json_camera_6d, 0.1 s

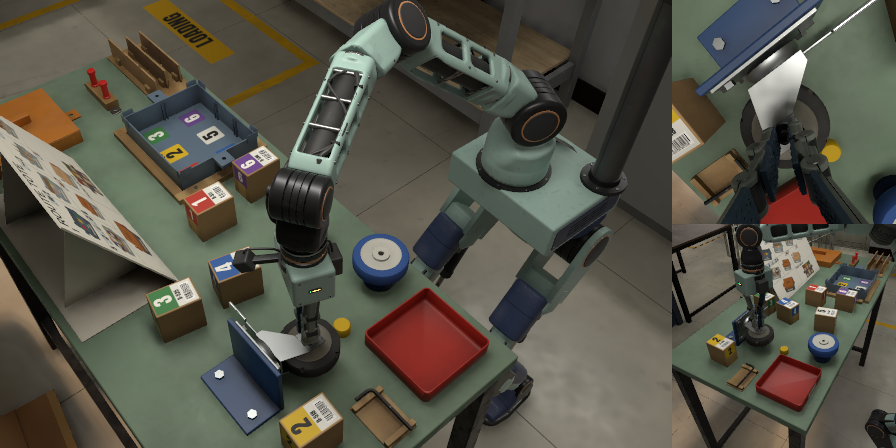R -44 159 1075, 0 68 73, -33 -69 64, 12. Base. Camera 1025, 1 -66 -75
{"arm": {"position": [-0.044, 0.159, 1.075], "rotation": [-0.945, 0.237, -0.225, -0.326, -0.693, 0.643], "gripper": 0.012}, "base": [0.000, 0.000, 0.000]}

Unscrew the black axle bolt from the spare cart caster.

{"arm": {"position": [-0.043, 0.159, 1.074], "rotation": [-0.949, 0.229, -0.218, -0.316, -0.696, 0.645], "gripper": 0.000}, "base": [0.000, 0.000, 0.000]}
